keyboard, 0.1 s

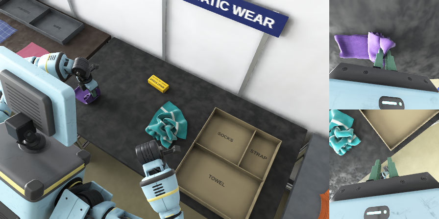R -5 991 343, 22 97 12, 51 -1 -86, 20. L -381 1129 791, 6 100 -4, 74 -7 -67, 8. Base. Camera 1184, 0 85 52, 100 0 0

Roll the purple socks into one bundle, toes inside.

L> a8 r4 w5 k3 q2 l4 x4
